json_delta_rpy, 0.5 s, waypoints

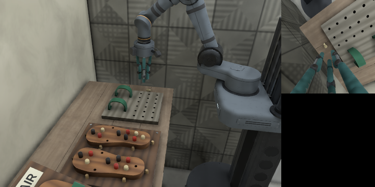R 510 -128 69, 0 0 -100, -17 99 -1, 30. Camera 339 926 648, 15 -83 -54, -98 -17 0

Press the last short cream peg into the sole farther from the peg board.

{"arm": {"position": {"x": -11.5, "y": -2.9, "z": -27.3}, "rotation": {"roll": 0.0, "pitch": 0.3, "yaw": 21.4}}}
